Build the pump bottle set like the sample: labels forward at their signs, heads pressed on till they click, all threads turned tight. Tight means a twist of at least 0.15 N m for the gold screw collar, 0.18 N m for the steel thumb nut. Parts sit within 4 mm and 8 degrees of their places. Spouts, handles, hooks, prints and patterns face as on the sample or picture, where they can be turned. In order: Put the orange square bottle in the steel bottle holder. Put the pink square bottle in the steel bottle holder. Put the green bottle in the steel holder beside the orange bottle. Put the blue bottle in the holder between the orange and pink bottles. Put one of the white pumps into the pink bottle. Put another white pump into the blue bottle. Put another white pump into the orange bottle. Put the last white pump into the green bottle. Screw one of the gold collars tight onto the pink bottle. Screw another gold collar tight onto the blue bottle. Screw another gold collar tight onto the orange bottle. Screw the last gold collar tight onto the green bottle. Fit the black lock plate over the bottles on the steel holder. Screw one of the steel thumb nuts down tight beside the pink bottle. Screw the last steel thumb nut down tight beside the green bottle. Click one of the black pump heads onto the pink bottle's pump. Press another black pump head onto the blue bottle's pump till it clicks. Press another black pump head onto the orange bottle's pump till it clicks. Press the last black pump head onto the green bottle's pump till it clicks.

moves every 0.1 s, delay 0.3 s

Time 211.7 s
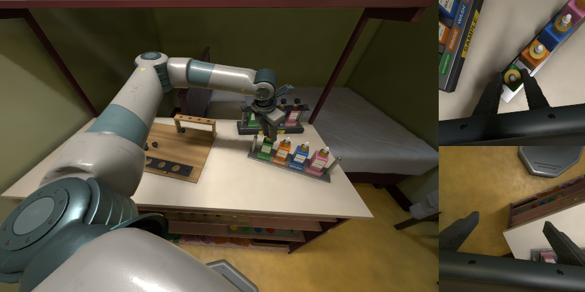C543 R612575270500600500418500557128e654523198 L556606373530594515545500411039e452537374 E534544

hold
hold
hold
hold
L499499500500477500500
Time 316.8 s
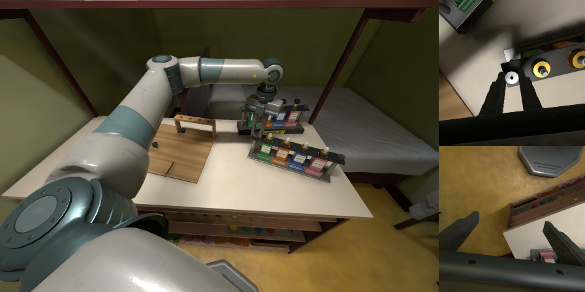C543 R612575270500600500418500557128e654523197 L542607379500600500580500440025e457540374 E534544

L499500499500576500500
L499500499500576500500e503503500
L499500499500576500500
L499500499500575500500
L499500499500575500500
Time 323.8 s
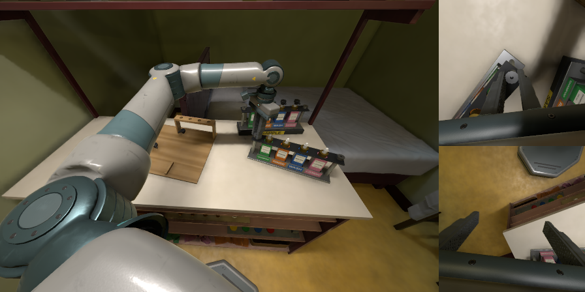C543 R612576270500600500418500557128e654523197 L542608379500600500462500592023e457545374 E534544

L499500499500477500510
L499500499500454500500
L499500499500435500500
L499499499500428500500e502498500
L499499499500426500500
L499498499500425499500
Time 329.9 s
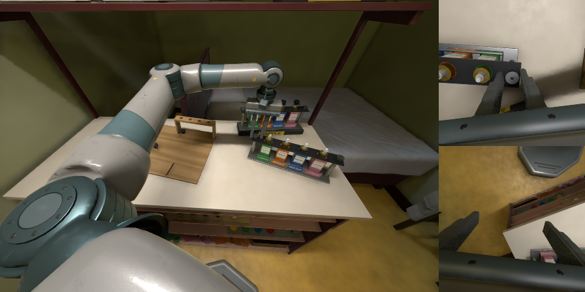C543 R612577270500600500418500557128e654524197 L542609379500600500400500510033e457546374 E534544

L499497500500425500500
L499499499500425500500
L498499499500425500500
L498499499500425500500
L499499500501425500500
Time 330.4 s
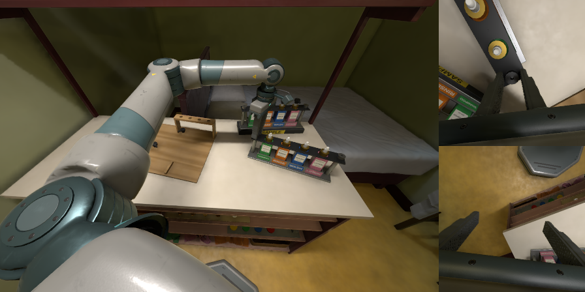C543 R612575270500600500418500557128e654523197 L542607379500600500442500419033e457542374 E534544

L499499500501424500500e503496500
L499499499501424500500
L499499499500424499500
L499500499500425499500e502496500
L499499500500425499500
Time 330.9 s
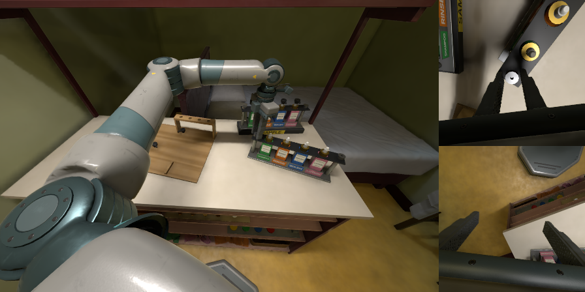C543 R612575270500600500417500557128e654523197 L542607379499600500541500409033e457541374 E534544

L499499500500425500500
L499499499500432500500
L499499499500471500500
L499499499500515500481e504501500
L499499499500551500500
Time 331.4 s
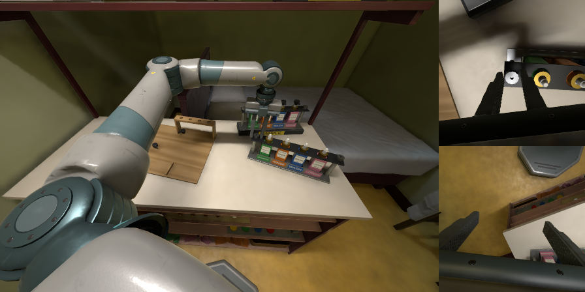C543 R612576270500600500418500557128e654523197 L542609379500600500599500489033e457541374 E534544

L499499500500567500500
L499499499500573500500
L499499499500574500500e503503500
L499499499500575500500
L499499499500575500500
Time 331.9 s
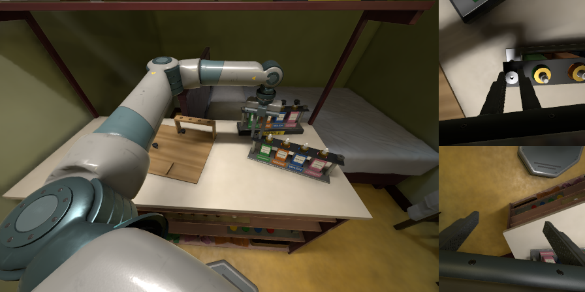C543 R612576270500600500418500557128e654523197 L542608379500600500591500458023e457541374 E534544

L499499499500576500500
L499499499500576500500
L499499499500575500500
L499499499500575500500e502502500
L499499499500575500500
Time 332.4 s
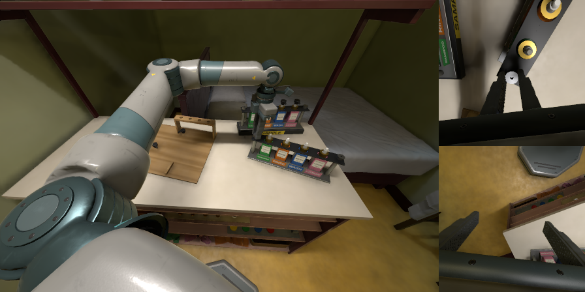C543 R612576270500600500418500557128e654523197 L542608379500600500510500400023e457542374 E534544

L499499499500576500500
L499500499500577500500
L499500499500577500500
L499500499500578500500
L499500499500577500500e502501500
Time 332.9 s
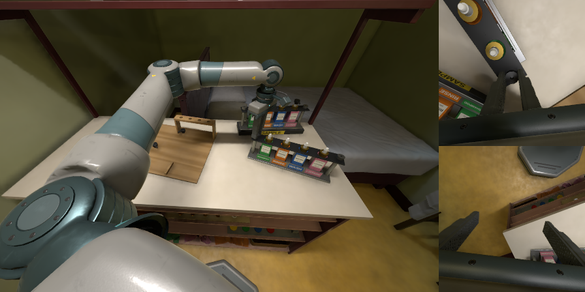C543 R612576270500600500418500557128e654523197 L542608379500600500420500440024e457543374 E534544

L499500499500577500500
L499499499500576500500
L499499499500577500500
L499499500500573500500
L500499500500554500500
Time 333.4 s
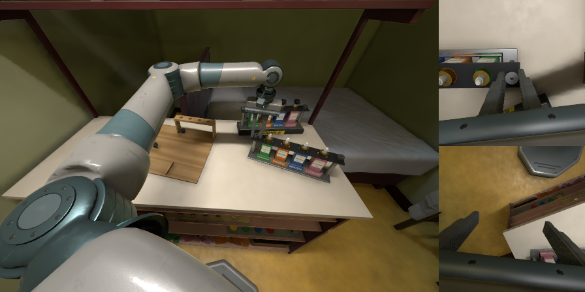C543 R612576270500600500418500557128e654523197 L542608379500600500408500538026e457544374 E534544

hold
hold
hold
hold
hold
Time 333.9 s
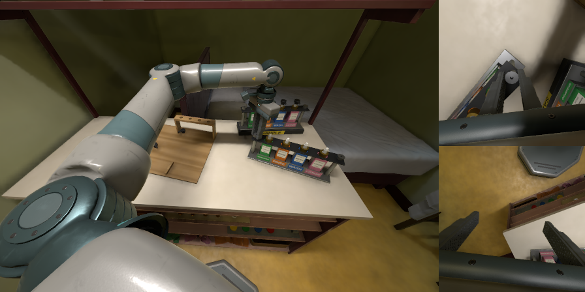C543 R612576270500600500418500557128e654523197 L542608379500600500459500591025e457546374 E534544

L499499499500502500510
L499499499500502500509
hold
hold
L496493500500499500500
L492481501500498500500
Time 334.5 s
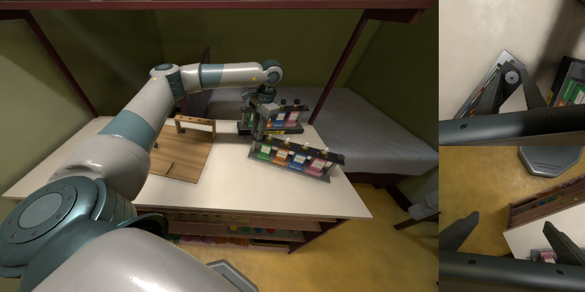C543 R612576270500600500418500557128e654523197 L542608379500600500462500592034e457546374 E534544

L477473506501493500500
L454474513501486500500
L433481520500479500512e440493497
L419490523500475500500e427497493
L414495525500474500500e425499489
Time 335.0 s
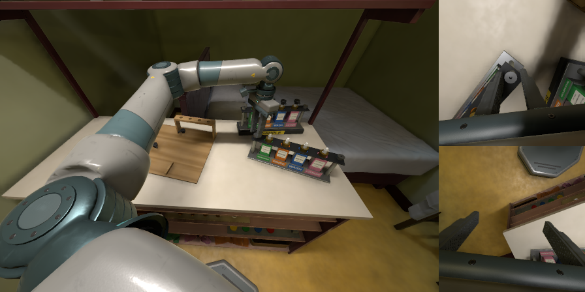C543 R612576270500600500418500557128e654523197 L540604379500600500460500592034e455544374 E534544

L412498525500474500500
L413498525500474500500
L413499525499473500500
L413499525500473500500
L412500525500473501500
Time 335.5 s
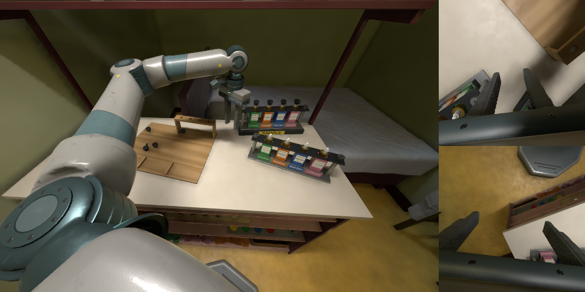C543 R612576270500600500418500557128e654523197 L511599389500600501433500575046e428542371 E534544

L413499525500474501500
L413499525500474501500e448504470
L413499524500474500500
L413499524500473500500
L413500524500473501500
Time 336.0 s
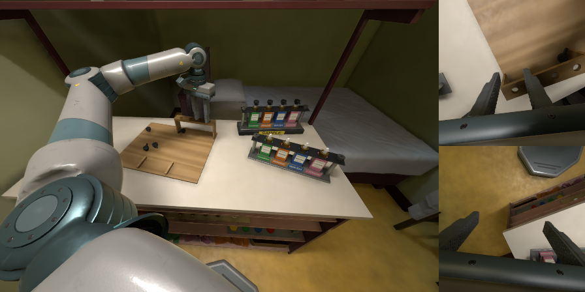C543 R612576270500600500418500557128e654523197 L476599399500600500411500545046e401545361 E534544

L413501525500473501500
L414506525500473501500
L416514524501474501500
L419525523501474501500
L423535522501474501500
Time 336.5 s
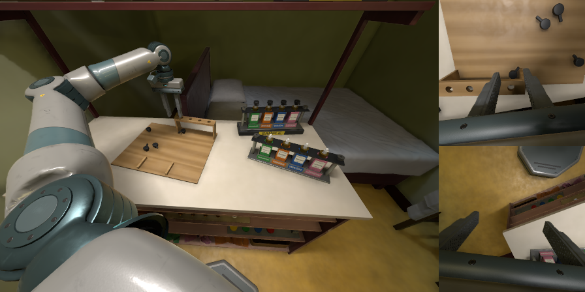C543 R612576270500600500418500557128e655524198 L442600410501600500400501510046e384548350 E534544

L428543520501474501500
L433548519501475501500
L446545515501478501500
L464538510501484501500
L482525505501490501500
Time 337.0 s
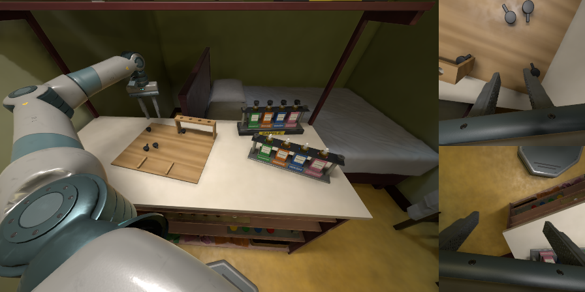C543 R612576270500600500418500557128e655524198 L410610420501600499404500473046e376551343 E534544

L493514501
hold
hold
hold
hold
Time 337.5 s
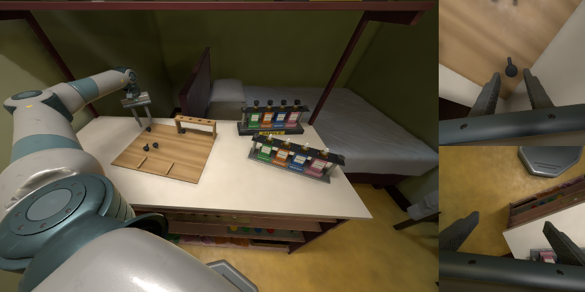C543 R612576270500600500418500557128e655524197 L395625424500600500412500453046e375553342 E534544

L501498499
hold
L503497499
hold
hold
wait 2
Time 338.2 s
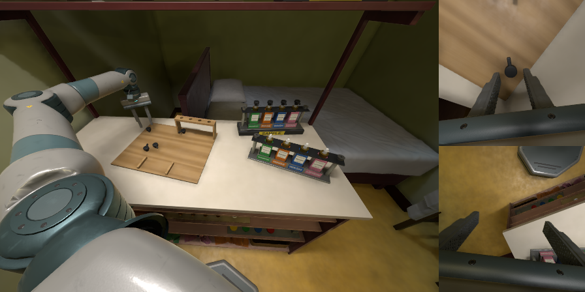C543 R612576270500600500418500557128e655524198 L395625425500600500412500453046e375553342 E534544

L501506498
L501514498500499500500
L500521498
L500521499
L500516499
L500509499
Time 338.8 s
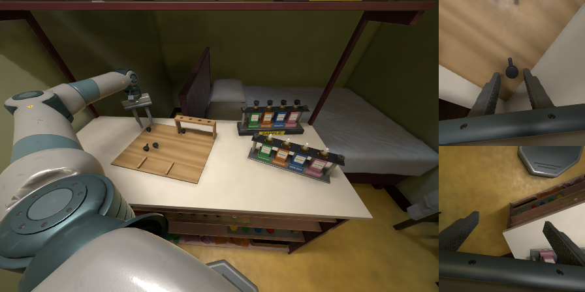C543 R612576270500600500418500557128e655524198 L396627425500600500412500453046e375554342 E534544

L500504498
hold
hold
L500499499500500500460
L500498499500500500460
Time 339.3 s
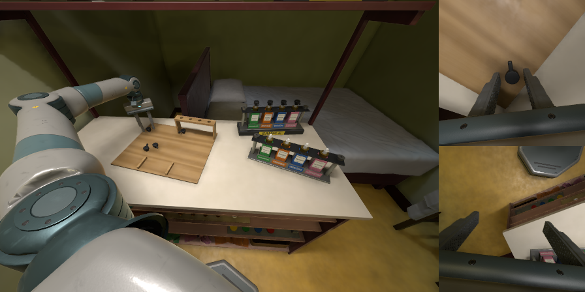C543 R612576270500600500418500557128e655524197 L396633425500600500412500452046e376555342 E534544

L501498499500500500473
hold
hold
hold
hold
hold
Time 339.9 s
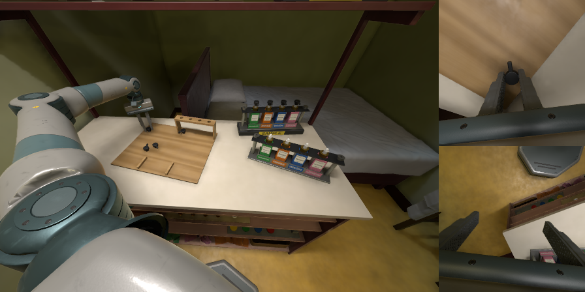C543 R612576270500600500418500557128e655524198 L396634424500600500412500452026e376555342 E534544

L499499498
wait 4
L502485498
L506470497500501500500
L522454491500504500500
L540445485500507500500
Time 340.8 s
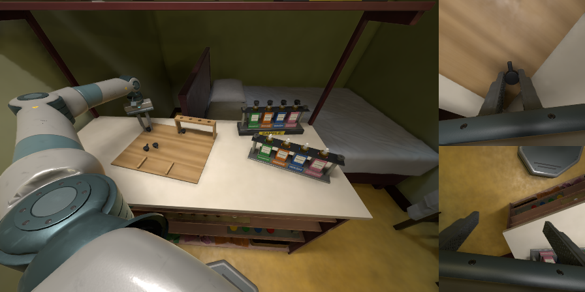C543 R612576270500600500418500557128e655524198 L396634424500600500412500452026e376555342 E534544

L555441480500509500500
L562440477500509500500
Re500501501 L566442476500510500500e512488512
L569445475500510500500
L573451473499511500500
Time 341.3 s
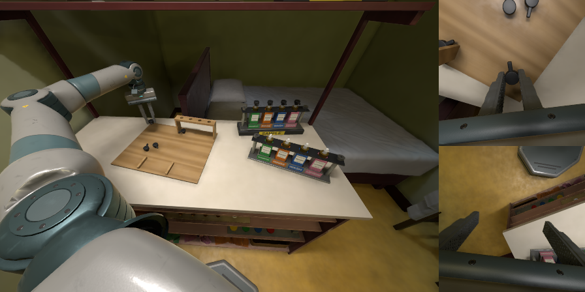C543 R612576270500600500418500557128e655524198 L408615420500600500409500459026e375552341 E534544

L577459471499511500500
L581472470499510499500
L584483469499510499500e532489526
L585491469499510499500
L586495469499510500500
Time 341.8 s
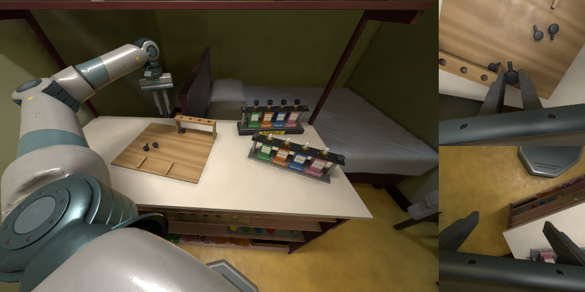C543 R612576270500600500418500557128e655523198 L436596410499600501404499472026e380548347 E534544

L586498469500510499500
L586499469500510499500e551492530
L586499468500511499500e556490529
L585499468500511500500e563491529
L585499469500510499500e568491527
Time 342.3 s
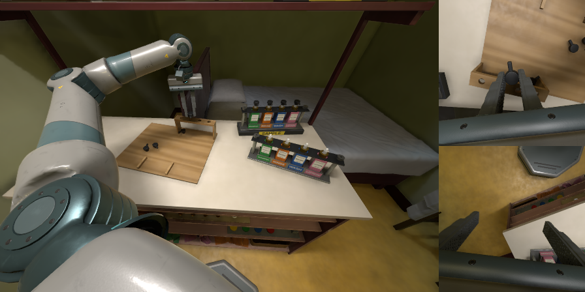C543 R612576270500600500418500557128e655523198 L470593398499600501401499485026e395544358 E534544

L585499469499510499500e571491524
L585499469499510499500
L585499469500510499500
L585499469500510499500
L585499469500510499500
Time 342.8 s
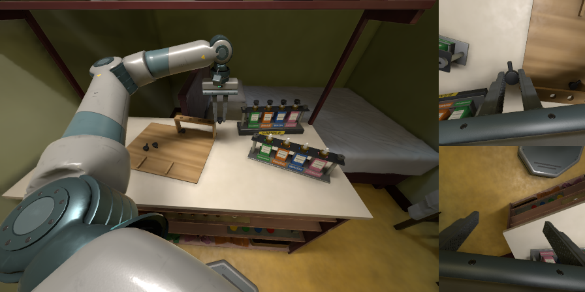C543 R612576270500600500418500557128e654523198 L504593386499600500400499500026e419540369 E534544

L585500469500510499500e583495503
L585500469500510500500e586493497
L585500469501510499500
L585499469501510499500
L584499469501511499500
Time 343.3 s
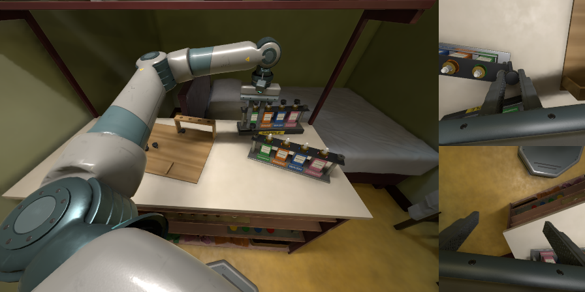C543 R612576270500600500418500557128e654523197 L538593374499600499401499514026e451538374 E534544

L584499470500511499500
L584499470500510499500
L584499470500510499500
L581499471501510499500
L575500473501509499500
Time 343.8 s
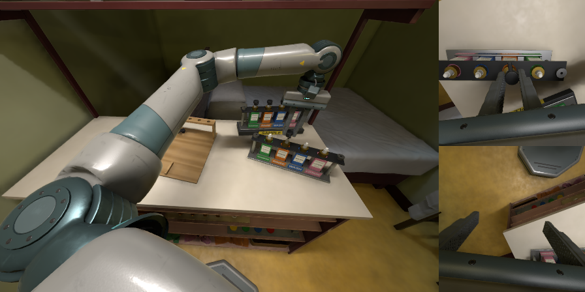C543 R612576270500600500418500557128e654523198 L573593362499600500404499528026e485535368 E534544

L556504480501507499500
L535508488501505499500
L515507495
hold
hold
